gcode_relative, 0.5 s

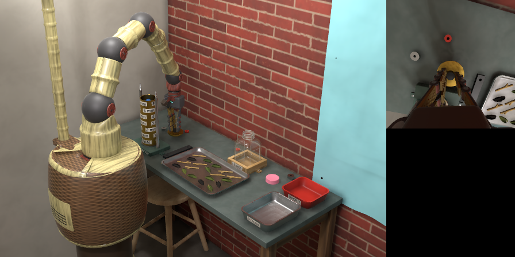R 608 212 834, 1 0 -100, 22 -98 0, 22. Base. Camera -989 -1632 2046, 61 65 -45, 73 -68 0

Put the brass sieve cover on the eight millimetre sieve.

G91 G1 X-8.8 Y10.7 Z119.9 A0.0 B0.0 C0.0 S11.8
